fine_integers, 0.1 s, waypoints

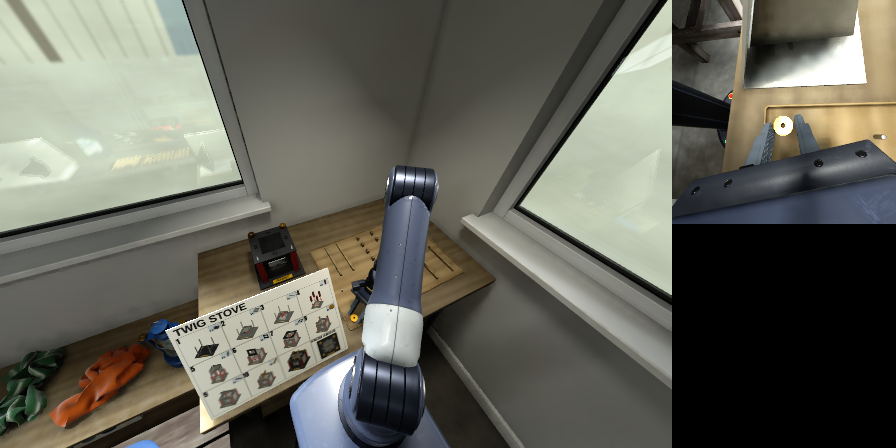R 306 -98 26, -15 55 -82, 96 27 0, 32. Base. Camera 16 117 813, 66 -31 -69, -43 -90 0
30650,-9803,2562,-15842,-20871,-4968,3153,0,0,0

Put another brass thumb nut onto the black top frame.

30664,-9811,2071,-15835,-20924,-4940,3153,29,-66,1
